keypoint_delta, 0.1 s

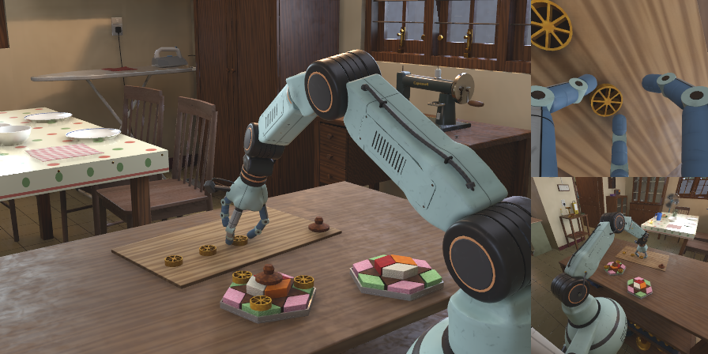R -75 516 1472, -28 91 30, 35 -19 92, 56, tips 0 -36 147, 31 18 147, -31 18 147. Base. Camera 551, 0 25 97, 100 1 0

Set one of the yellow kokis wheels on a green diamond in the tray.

R500504500499500496502499504t500500500i500500500m500500500 B500500500
